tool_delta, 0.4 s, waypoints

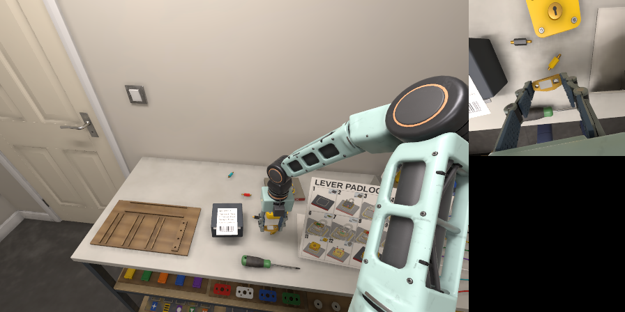R 135 692 439, 0 100 0, 100 0 2, 54. Base. Camera 773, 0 63 77, 100 0 0

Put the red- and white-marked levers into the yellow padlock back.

R583529466500501502492 B500500500
